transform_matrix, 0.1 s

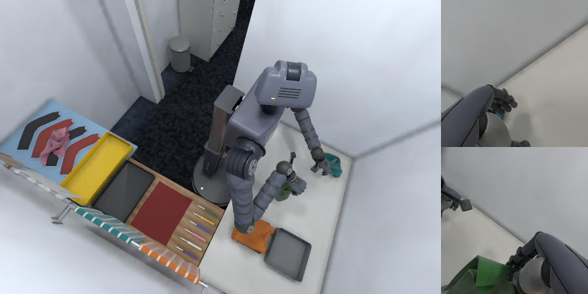R 396 -52 1064, 17 1 -99, 98 6 17, 1, tips 13 37 124, 22 52 126, 4 53 128, -13 47 122, -28 49 110. L 555 210 888, 8 1 -100, -99 -15 -8, 60, tips 15 -9 124, 21 -84 125, 4 -84 125, -12 -85 121, -27 -87 109. Base. Camera 48 -497 2085, -10 38 -92, 85 51 12
right matrix: -0.059 0.983 0.172 0.396 0.998 0.058 0.011 -0.052 0.001 0.172 -0.985 1.064; gripper: 0.001; thumb: 0.013 0.037 0.124; index: 0.022 0.052 0.126; middle: 0.004 0.053 0.128; ring: -0.013 0.047 0.122; little: -0.028 0.049 0.110
left matrix: 0.146 -0.986 0.083 0.555 -0.989 -0.145 0.009 0.210 0.004 -0.084 -0.996 0.888; gripper: 0.060; thumb: 0.015 -0.009 0.124; index: 0.021 -0.084 0.125; middle: 0.004 -0.084 0.125; ring: -0.012 -0.085 0.121; little: -0.027 -0.087 0.109
base: 0.000 0.000 0.000

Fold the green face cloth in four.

right matrix: -0.059 0.986 0.158 0.410 0.998 0.058 0.009 -0.051 0.000 0.158 -0.987 1.061; gripper: 0.000; thumb: 0.023 0.082 0.096; index: 0.018 0.025 0.111; middle: 0.005 0.034 0.117
left matrix: 0.146 -0.986 0.083 0.556 -0.989 -0.145 0.009 0.210 0.004 -0.084 -0.996 0.887; thumb: 0.015 -0.010 0.124; little: -0.027 -0.086 0.109
